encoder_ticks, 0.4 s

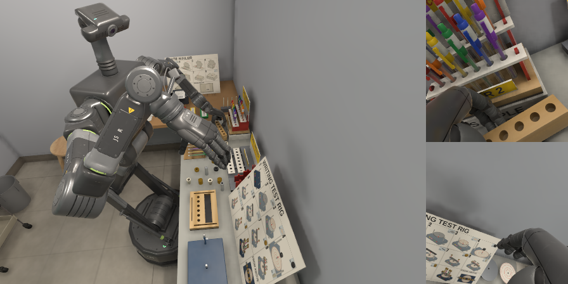R joints 91 55 -44 101 73 -108 36, 459 -314 526, 0 0 -100, 100 0 0, 96, tips 15 -12 123, 21 106 124, 4 106 125, -13 107 122, -28 104 102. L joints -23 67 -15 122 10 -56 91, 323 386 56, 8 -12 -99, -84 -55 0, 25, tips 15 -25 124, 23 -66 125, 6 -65 125, -10 -40 59, -21 -40 53. Torso joints 384. Base. Camera 599 -689 928, -21 71 -67, 97 25 -4
3085,2672,1545,3201,2878,820,2456,96,15,-12,123,21,106,124,4,106,125,-13,107,122,-28,104,102,1790,2813,1872,3433,2158,1406,3086,25,15,-25,124,23,-66,125,6,-65,125,-10,-40,59,-21,-40,53,384,0,0,2048

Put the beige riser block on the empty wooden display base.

3085,2672,1545,3201,2878,820,2456,96,15,-12,123,21,106,124,4,106,125,-13,107,122,-28,104,102,1749,2881,1931,3489,2207,1383,3115,10,15,-39,121,23,-60,124,5,-58,123,-10,-41,57,-21,-41,52,384,0,0,2048
